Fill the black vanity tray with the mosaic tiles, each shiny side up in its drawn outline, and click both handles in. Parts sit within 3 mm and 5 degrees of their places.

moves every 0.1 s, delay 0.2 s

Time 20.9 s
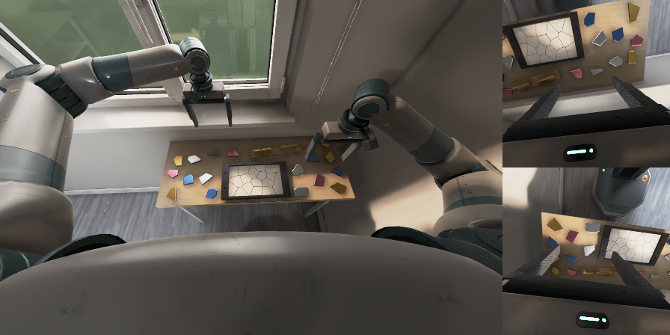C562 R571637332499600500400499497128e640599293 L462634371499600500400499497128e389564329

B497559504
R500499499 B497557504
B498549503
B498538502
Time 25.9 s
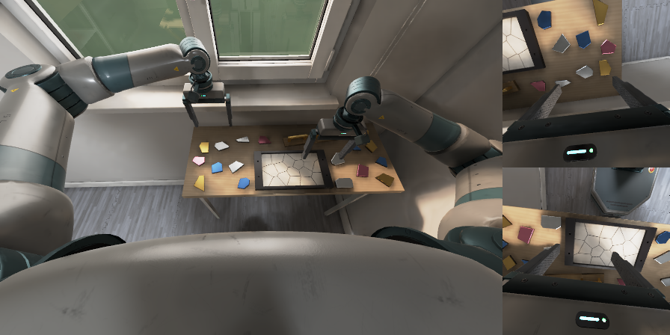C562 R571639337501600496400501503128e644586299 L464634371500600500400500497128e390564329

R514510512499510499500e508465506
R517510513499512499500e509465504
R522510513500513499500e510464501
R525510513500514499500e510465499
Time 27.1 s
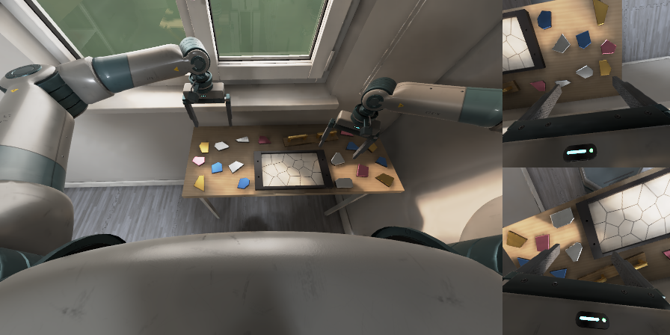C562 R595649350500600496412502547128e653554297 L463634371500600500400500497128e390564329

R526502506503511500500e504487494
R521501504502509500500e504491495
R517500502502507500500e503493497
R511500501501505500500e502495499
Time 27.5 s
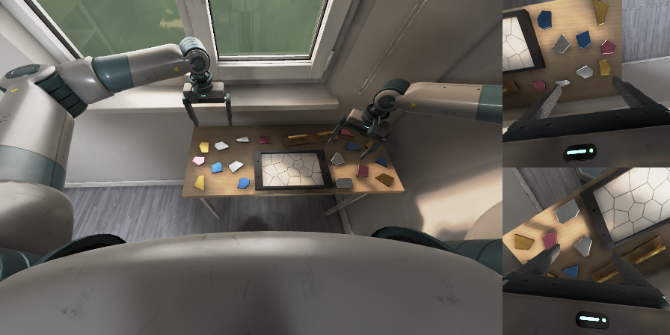C562 R605651352500600499418500558128e655549293 L463634371500600500400500497128e390564329

R506499500e499497500
R502499500e498498502
hold
hold
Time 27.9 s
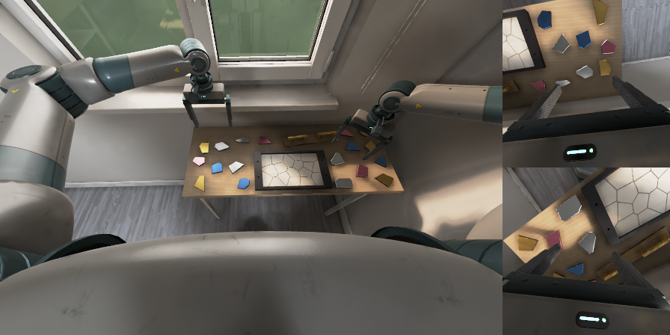C562 R608651353499600500421500561128e656548292 L463635371500600500400500497128e390564329

hold
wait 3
R498498498
hold
hold
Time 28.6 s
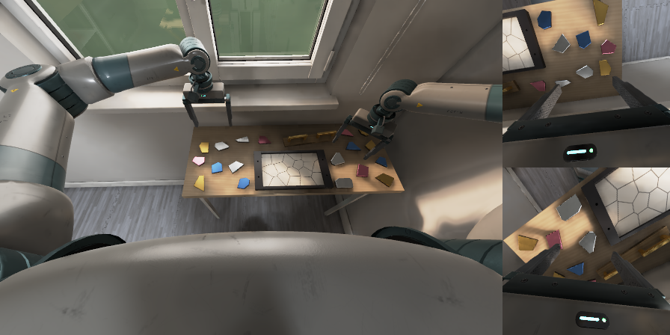C562 R608651353500600500421500561128e656547292 L463634371500600500400500497128e390564329

hold
R499501499500500500460 L499502497500498500460
R499505499500500500460 L499506493500494500460
R499515499500500499460 L498515483500485500460
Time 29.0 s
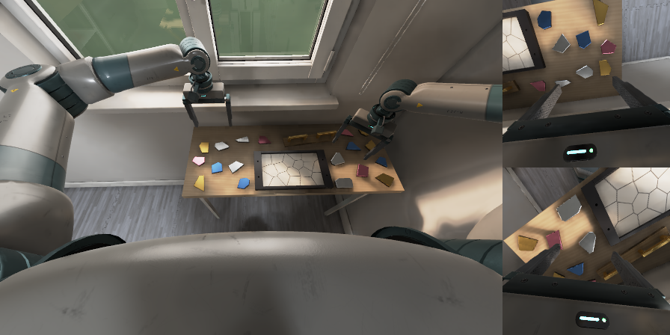C562 R608651353500600500421500561128e656547292 L463634371500600500400500497123e390564329

R499525499 L497526472500475500490
R499533498 L497537461500465500500
R499535498501500500460 L496544455500459500500
R499530499501500500485 L496547451500455500500
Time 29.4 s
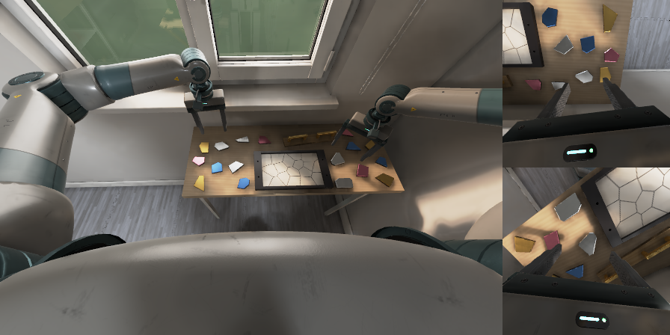C562 R607658353500600499421501561089e655550295 L463642364500600500404500473082e387569326

R499522499 L496548450500454499500
R499513499 L497546453501457499500
R499507499 L497542458500462500500
L498532470500473500500
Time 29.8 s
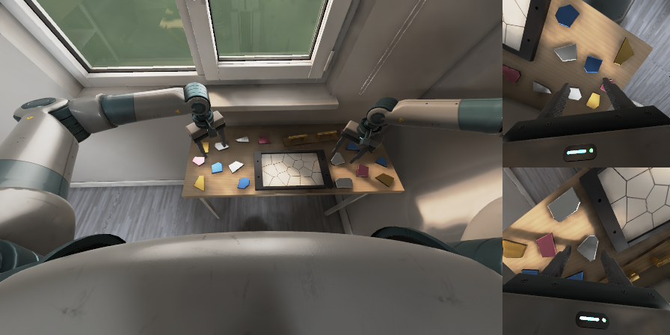C562 R607667353500600500421500561074e653554297 L462658348500600500429500429082e382581319

R500501499 L498523481500483500500
L499513491500491500500
L499508496
R499499499
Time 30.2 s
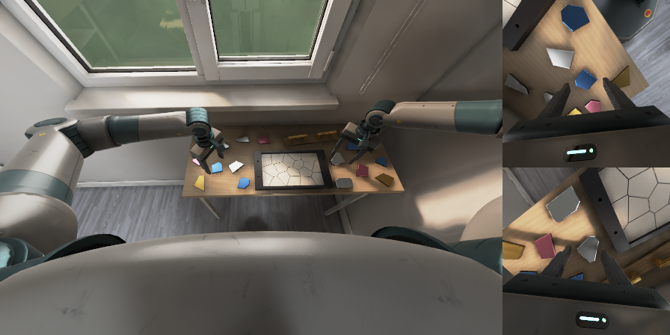C562 R608668353500600500421500561074e653555297 L462666341500600500448500414082e382588316

hold
hold
hold
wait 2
L499499498
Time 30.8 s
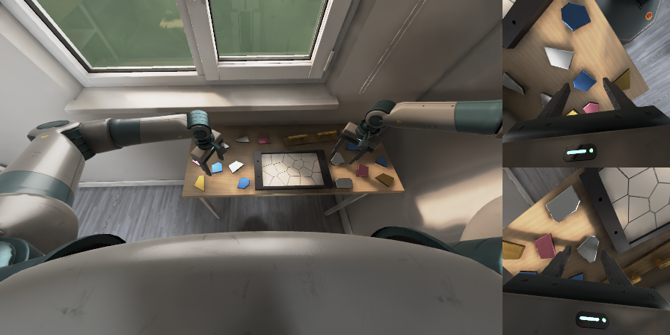C562 R608668353500600500421500561074e653555297 L462668341500600500450500413082e382590315

hold
hold
hold
L499499499
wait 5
L500505501
L500510503
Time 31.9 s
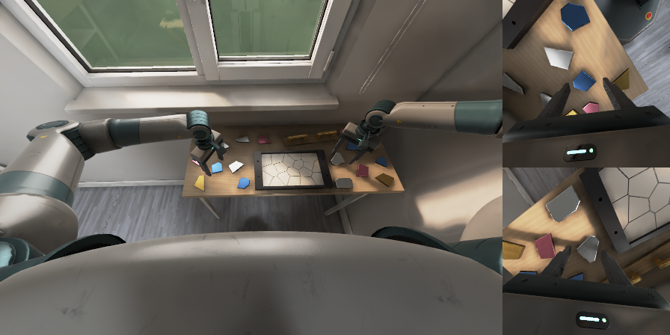C562 R608668353500600500421500561074e653555297 L462668340500600500450500413082e381590315

L500515502
L499516501
L499514500
L499509499
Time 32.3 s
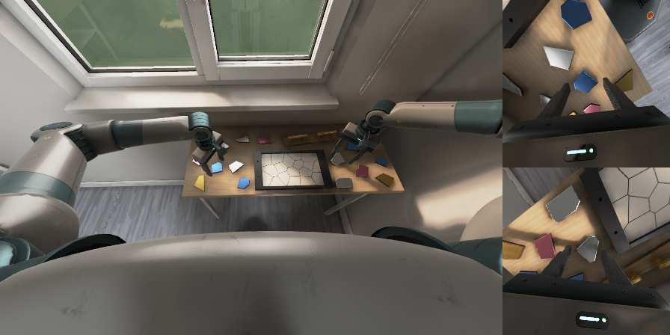C562 R608668353500600500421500561074e653555297 L462671341500600500450500413082e382591315

L499504499
L499501499500500500460
L499500499500500500460
L499500499500500500460
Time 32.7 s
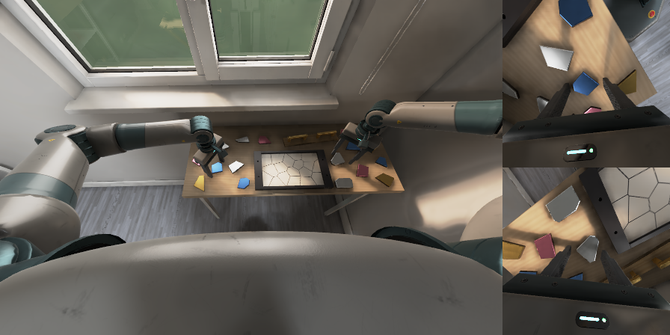C562 R607668353500600500421500561074e653555297 L462674341500600500450500413082e383593314

L499499499501500500490
L499498499501500499490
L499492499500500499490
L500483499500501500500
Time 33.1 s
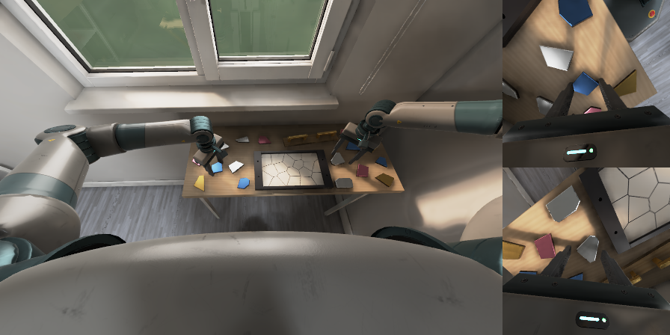C562 R608668353500600500421500561074e653555297 L462674341500600500450500413062e382593314

L503473500500502500500
L510468499500506500500
L524473499500514500500
L541481499500523500500
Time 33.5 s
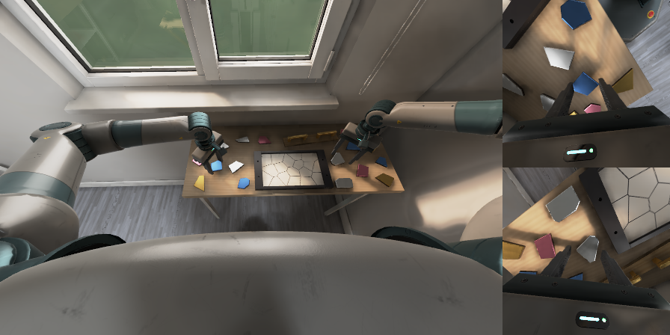C562 R608668353500600500421500561074e653555297 L462669341500600500449500414062e382591315

L557491500500532500500
L569496500500537500500
L575498499500541500500
L577499499500542500500
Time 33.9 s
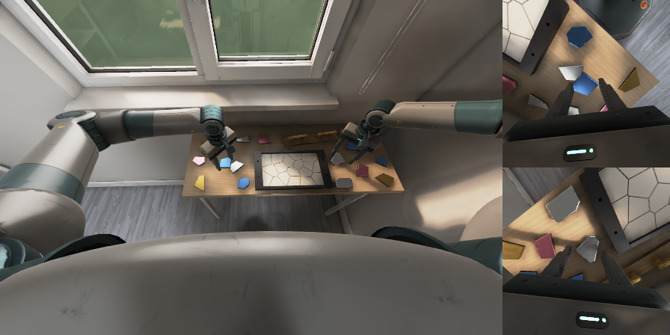C562 R608668353500600500421500561074e653555297 L479663342500600500424500435062e396588325

L577499499500543500500
L577499499500543499500
L577498499501543499500
L576499499501542499500
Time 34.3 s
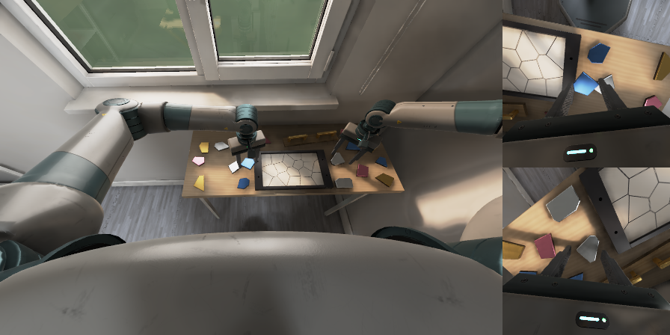C562 R607668352500600500421500561074e653555297 L505663342499600499402499478062e421587335

L571500499501539499500
L562502499500534499500
L544504499500525499500
L527506499500516499500
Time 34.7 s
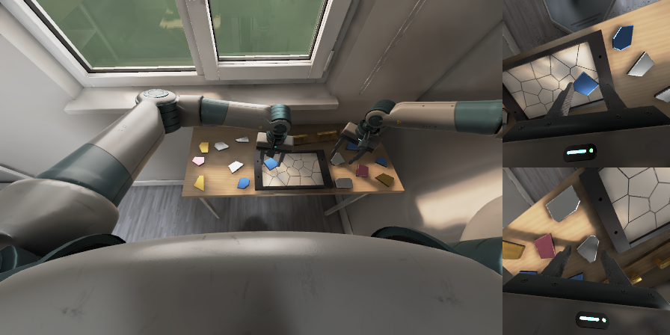C562 R607668352500600500421500561074e653555297 L529664342500600500403500524062e445584338

L512506500501508499500
L504505500
L500503499
L499502499
